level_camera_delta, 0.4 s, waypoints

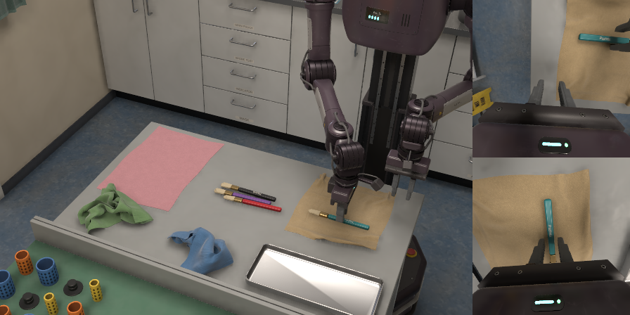R 282 1199 1256, 0 100 0, -41 0 -91, 26. L 451 1157 1295, -4 99 -10, -91 0 42, 30. Base. Camera 2069, -1 62 78, 100 1 0

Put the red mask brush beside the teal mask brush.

R475476513500500500497 L500500500500500500500 B500500500
